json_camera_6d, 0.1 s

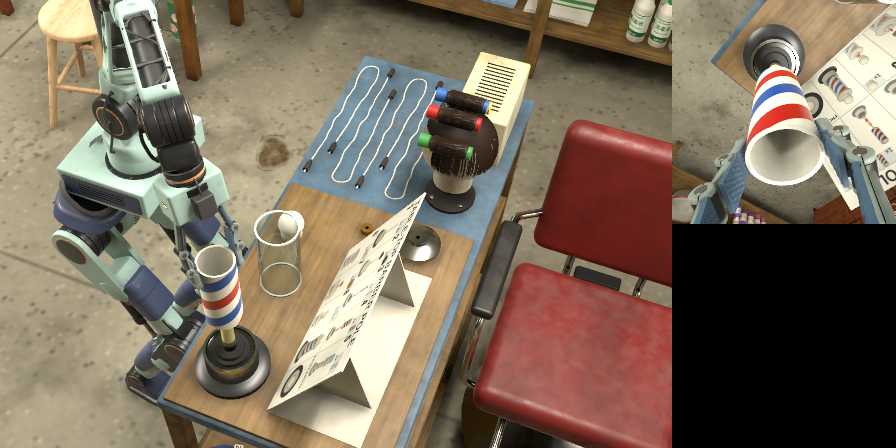R -201 68 1357, 16 78 60, 80 -46 39, 67. Base. Camera 1446, 1 -63 -77
{"arm": {"position": [-0.201, 0.068, 1.357], "rotation": [-0.583, -0.421, 0.695, 0.797, -0.462, 0.389], "gripper": 0.067}, "base": [0.000, 0.000, 0.000]}

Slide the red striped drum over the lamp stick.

{"arm": {"position": [-0.202, 0.094, 1.389], "rotation": [-0.583, -0.420, 0.695, 0.797, -0.462, 0.389], "gripper": 0.063}, "base": [0.000, 0.000, 0.000]}
